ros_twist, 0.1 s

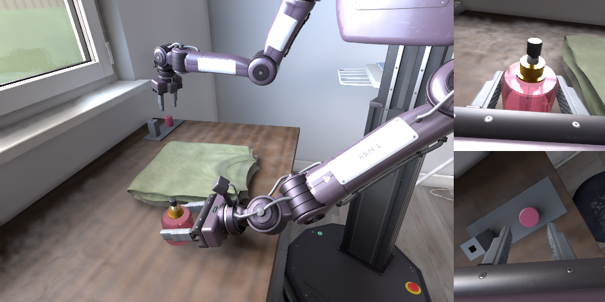R 280 -728 102, 0 -25 -97, -100 -3 0, 48. L 591 -202 41, 52 -81 -25, -84 -54 0, 67. Base. Camera 772 209 449, -56 -67 -49, -74 67 -7

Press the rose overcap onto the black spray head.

right_twist: {linear: {x: 0.000, y: 0.000, z: 0.000}, angular: {x: 0.00, y: 0.00, z: 0.00}}
right_gripper: {position: 0.048}
left_twist: {linear: {x: 0.000, y: 0.000, z: 0.000}, angular: {x: 0.00, y: 0.00, z: 0.00}}
left_gripper: {position: 0.057}
cmd_vel: {linear: {x: 0.000, y: 0.000}, angular: {z: 0.00}}
